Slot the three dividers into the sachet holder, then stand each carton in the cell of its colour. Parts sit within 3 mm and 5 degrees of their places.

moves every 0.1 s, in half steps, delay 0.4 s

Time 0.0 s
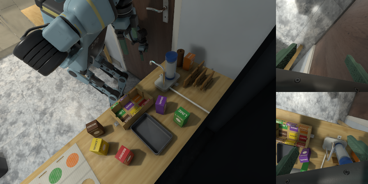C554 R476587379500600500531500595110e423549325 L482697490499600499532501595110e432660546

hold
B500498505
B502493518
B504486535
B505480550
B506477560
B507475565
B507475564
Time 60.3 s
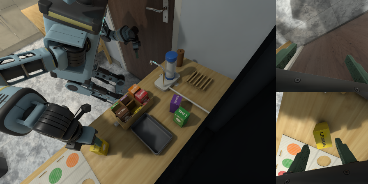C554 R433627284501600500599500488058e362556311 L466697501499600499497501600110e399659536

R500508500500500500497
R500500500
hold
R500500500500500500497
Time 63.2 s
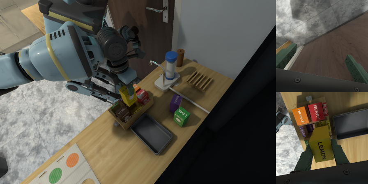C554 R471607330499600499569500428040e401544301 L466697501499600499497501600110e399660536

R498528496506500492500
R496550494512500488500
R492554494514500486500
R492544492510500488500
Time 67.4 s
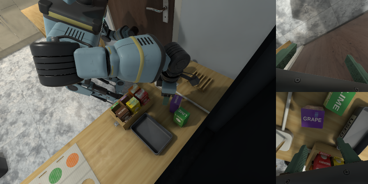C554 R514625330488599503473500404067e449546311 L466697501499600499497501600110e399660536

R502500498500502500500
hold
R500500500
R502512500502502500497
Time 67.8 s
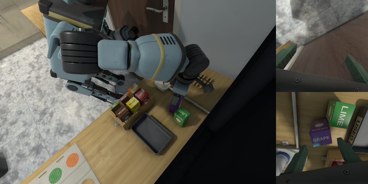C554 R522627330488599506454500411067e457547316 L466697501499600499497501600110e399660536

R504534498502506500496
R504548498502506500497
R502548500
R500534500500500498497
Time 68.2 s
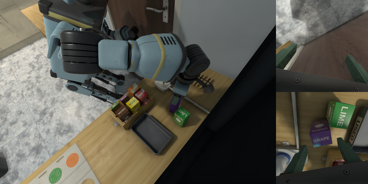C554 R522627330488599507454500411064e457548316 L466697501499600499497501600110e399660536

R498516500
hold
R500500500
hold
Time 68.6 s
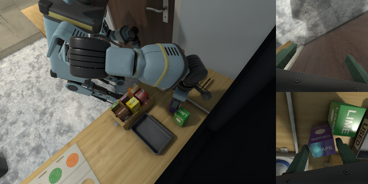C554 R522637329488599508451501413058e460551316 L466697501499600499497501600110e399660536

R500500500500500500497
hold
R500500500500500500497
hold
R500500500500500500497
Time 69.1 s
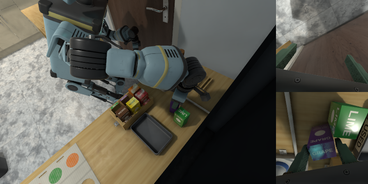C554 R522638329488599508451501413058e460552316 L466697501499600499497501600110e399660536

hold
hold
R500500500500500500497
hold
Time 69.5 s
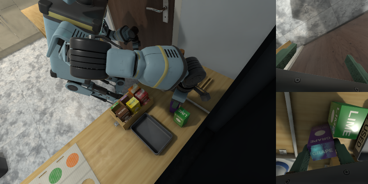C554 R522638329489599508451501413051e460552316 L466697501499600499497501600110e399660536

hold
R500484500
R500458500
R502426500
R502396500
R494380502e470462501
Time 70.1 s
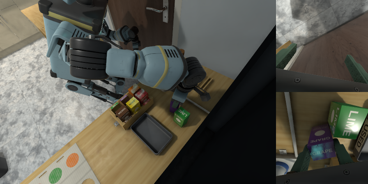C554 R522637329488599508451501413049e460552316 L466697501499600499497501600110e399660536

R482380504500502500500
R456408505500508500500
R422446510500512500500
R396482514500516502500
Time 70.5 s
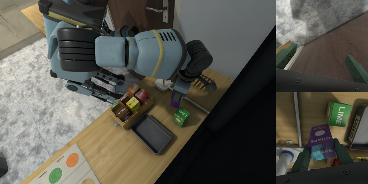C554 R522616330489599508451501413049e454544316 L466697501499600499497501600110e399660536

R380504518500518502500
R382514518500516500500e397530446
R392514518500514500500e409552446
R402514516500514500500
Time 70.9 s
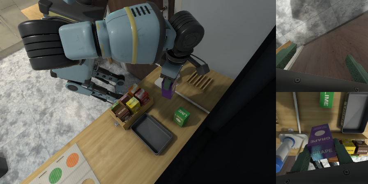C554 R507602332490599509444502417049e438538310 L466697501499600499497501600110e399660536

R410514514500514500500e425538473
R410514514500514502500e420494498
R414512514500512502500e416458522
R426510513500510502500e423462527
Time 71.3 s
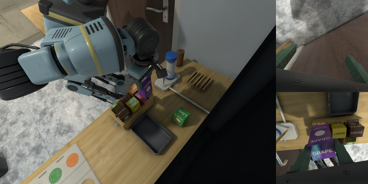C554 R483605336492599509435502424049e417547299 L466697501499600499497501600110e399660536

R446508509502508500500
R474504503
R494500500500502502500
hold
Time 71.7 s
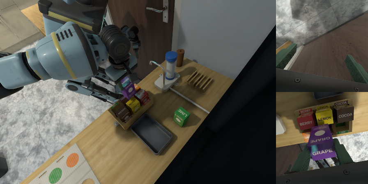C554 R467607339492599510430501429049e404545300 L466697501499600499497501600110e399659536

hold
R502528502496500506500
R504554504492500512500
R508558506490498514500
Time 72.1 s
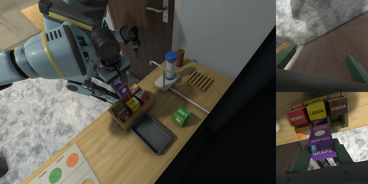C554 R461608339492599511427502431049e396543303 L466697501499600499497501600110e399660536

R508544506490498512500
R506524506492500506500
R504510504498502500500
R498508494510500490500e466506495
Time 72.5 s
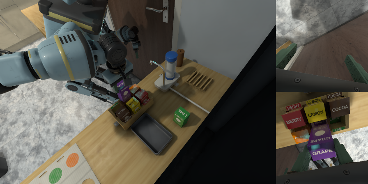C554 R462617340485599506428493431049e406543301 L466697501499600499497501600110e399660536

R492516484518500482500e432514493
R490530488514500484500
R492544496
R498550500
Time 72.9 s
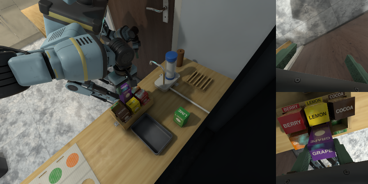C554 R463621341483598504428490432049e411543301 L466697501499600499497501600110e399660536

R500548500
R498536500
R498522500
R500512502
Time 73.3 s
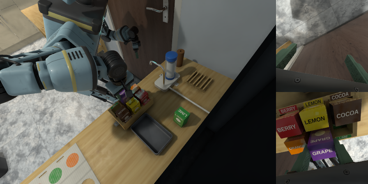C554 R462629339491599512428502431049e402546300 L465697501499600499497501600110e399659536

hold
hold
hold
R500502500500500500503
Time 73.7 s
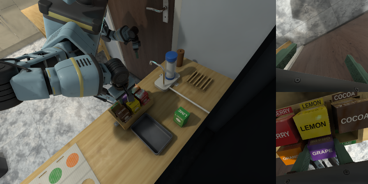C554 R462636339491599511428502431049e405549298 L466697501499600499497501600110e399659536

hold
R500488500
R500464500
R506448498500498500500
R514444492498490498500
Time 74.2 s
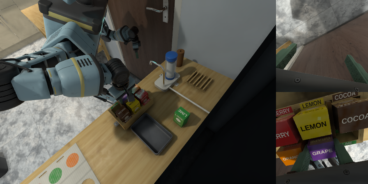C554 R462636339491599511428501431052e406549298 L466697501499600499497501600110e399659536

R534458483496476496500
R559482473494460494500
R577500465494448492500
R587504462494442490500
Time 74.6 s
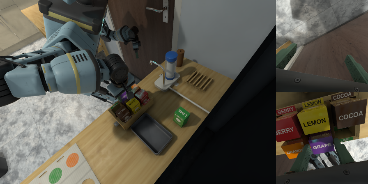C554 R462628339491599511429501430052e403546300 L466697501499600499497501600110e399659536

R593504462494440488500
R593504462496438488500
R593506462496438486500
R593506464498438486500
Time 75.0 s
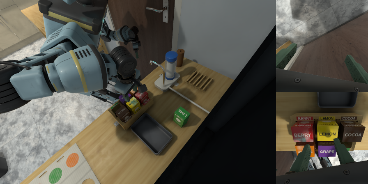C554 R473624333494600505450501413052e410552297 L466697501499600499497501600110e399659536

R595504464500436486500
R595504466502438486500
R591504468504440486500
R589502470504442486500
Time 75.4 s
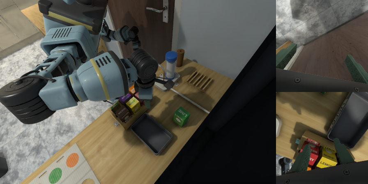C554 R496625324503600501500501400052e425559296 L466697501499600499497501600110e399659536

R574502475504450488500
R554502483504464492500
R532500491504478494500
hold
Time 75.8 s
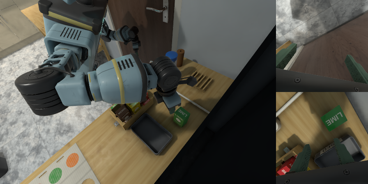C554 R515626316511599507544501410052e437557300 L466697501499600499497501600110e399659536

R502500500
hold
hold
R500500500500500500509
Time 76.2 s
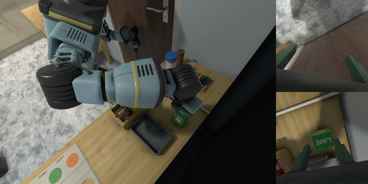C554 R526626312514598513564501423052e443558302 L466697501499600499497501600110e399659536

hold
hold
hold
R500514500
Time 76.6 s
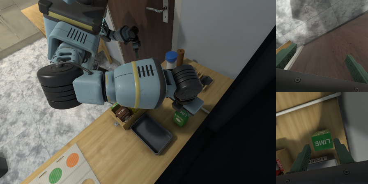C554 R526626312514598513564500423055e443558302 L466697501499600499497501600110e399659536

R498538500
R498554500
R498554500
R500538502
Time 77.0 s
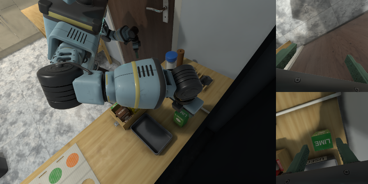C554 R526626313514598513564500423061e443558302 L466697501499600499497501600110e399659536

R500516502
hold
hold
hold
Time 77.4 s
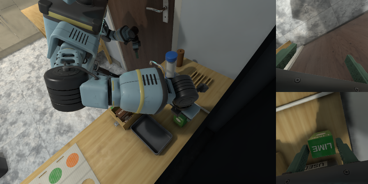C554 R525637313514598512564501423061e444561301 L466697501499600499497501600110e399659536

R500500500500500500497
hold
R500500500500500500497
hold
R500500500500500500497
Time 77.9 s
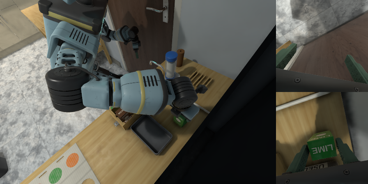C554 R525638313514598512564500423061e444561301 L466697501499600499497501600110e399659536

hold
R500500500500500500497
hold
R500500500500500500497
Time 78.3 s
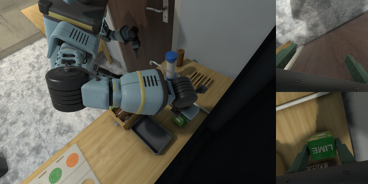C554 R525638313514598512564500423053e444561301 L466697501499600499497501600110e399659536

hold
R498486500500498500500
R494460502500496500500
R474434505500484500500
R444416511500464500500
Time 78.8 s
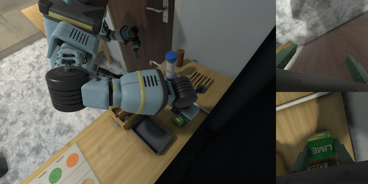C554 R525638313514598512564500423050e444561301 L466697501499600499497501600110e399659536

R416418516500448502500
R398434520500438502500e419550462
R390448522498432502500e427578465
R388456524498430502500e445598473
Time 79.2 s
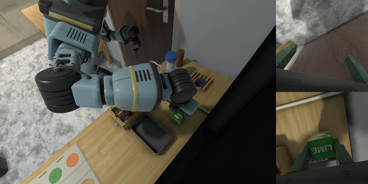C554 R521627314513598514571500430050e441559300 L466697501499600499497501600110e399659536

R404468520500438502500
R434482513500458502500
R454490509500470504500
R460490509500474502500
